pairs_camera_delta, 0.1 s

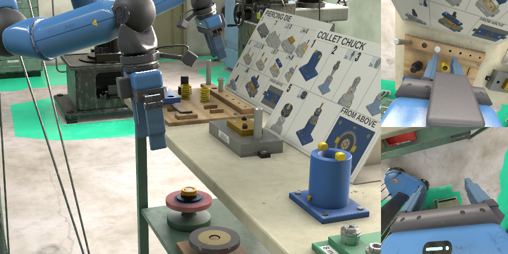R -72 17 1152, 11 97 23, 30 19 -93, 94. L 85 -224 1933, 31 87 38, 37 26 -89, 34. Base. Camera 489, 0 -96 -29

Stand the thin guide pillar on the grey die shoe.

R: position x=+0 y=+0 z=+0 | L: position x=-9 y=-14 z=+50 rotation rx=+0.2 ry=-5.8 rz=-1.6 | base forward=+0 left=+0 turn_left=+0.0
